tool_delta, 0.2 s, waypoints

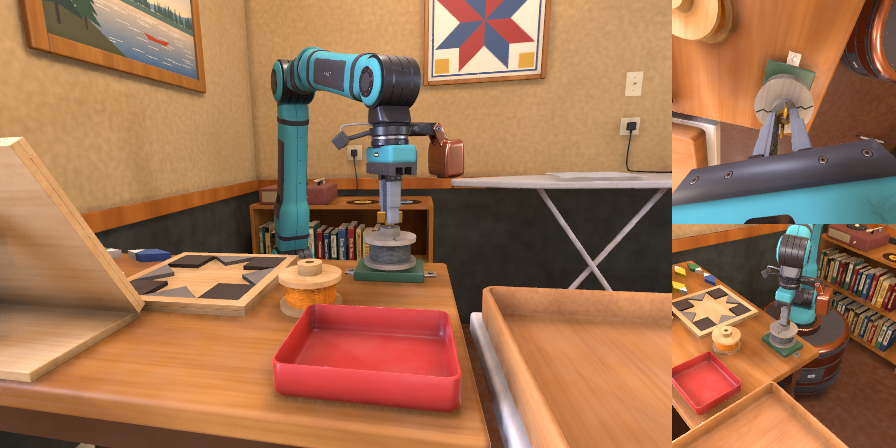R 92 114 661, 0 100 -1, -27 1 96, 17. Camera 1023, -1 19 98, 100 3 0

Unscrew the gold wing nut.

R500501500499500427483
